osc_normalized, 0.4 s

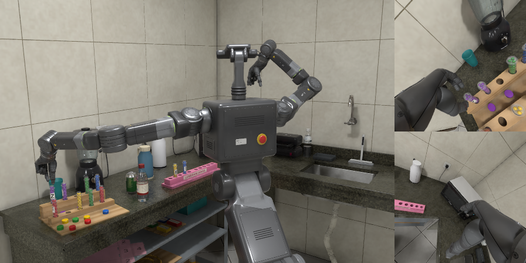R 390 -327 540, 0 0 -100, 100 0 0, 96, tips 15 -12 123, 21 106 124, 4 106 125, -13 107 122, -28 104 102. L 296 773 170, 0 -1 -100, -97 -23 0, 34, tips 15 -22 125, 23 -71 125, 7 -71 125, -10 -40 66, -21 -39 59. Base. Camera -1372 790 681, 90 -39 -19, -40 -92 -1

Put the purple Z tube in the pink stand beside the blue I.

[0.000, -0.001, 0.000, 0.000, 0.000, 0.000, -1.00, 0.000, 0.000, 0.000, 0.000, 0.000, 0.000, 0.000, 0.000, 0.000, 0.000, 0.000, 0.000, 0.000, 0.000, 0.000, -0.003, 0.005, -0.003, 0.000, 0.000, 0.000, 0.29, 0.000, 0.000, 0.000, 0.000, 0.000, 0.000, 0.000, 0.000, 0.000, 0.000, 0.000, 0.000, 0.000, 0.000, 0.000, 0.000, 0.000, 0.000]
